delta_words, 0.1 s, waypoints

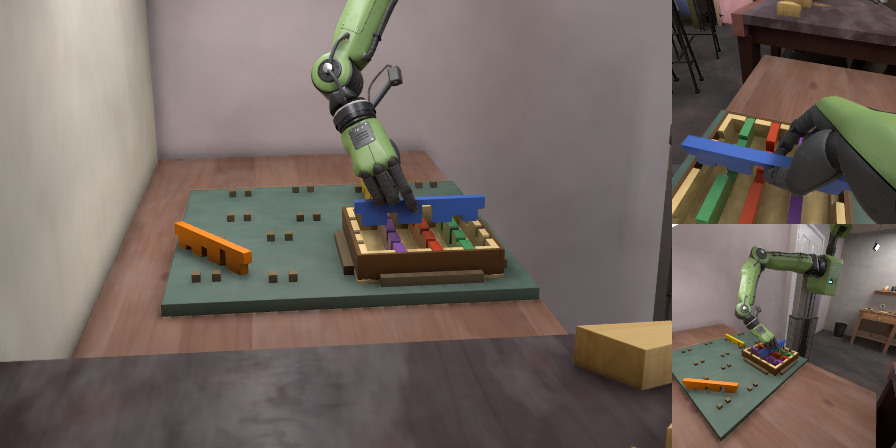R 100 381 1300, 45 89 5, -1 6 -100, 0, tips 21 38 125, 22 62 124, 6 44 74, -10 40 66. Base. Camera 483, 0 30 95, 100 1 0

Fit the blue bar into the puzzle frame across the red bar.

R down 10 tipaway 0 close 1t501511496i499491497m500500500 B500500500
